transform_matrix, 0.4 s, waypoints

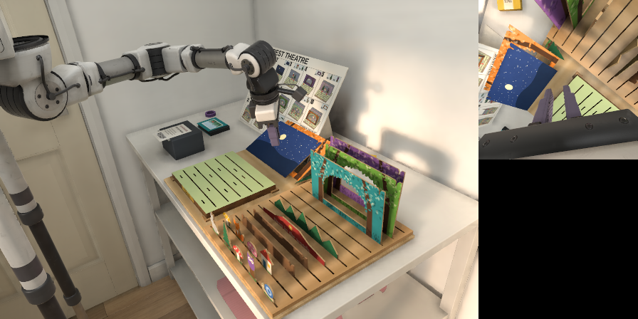R 741 -162 155, 22 7 -97, -62 -76 -19, 20. Base. Camera 270 -867 591, 39 77 -50, 86 -50 -9
matrix: 0.754 -0.620 0.218 0.741 -0.645 -0.760 0.071 -0.162 0.121 -0.194 -0.973 0.155; gripper: 0.020
base: 0.000 0.000 0.000

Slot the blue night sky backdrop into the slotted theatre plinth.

matrix: 0.969 0.225 -0.097 0.760 0.206 -0.962 -0.179 -0.109 -0.134 0.153 -0.979 0.126
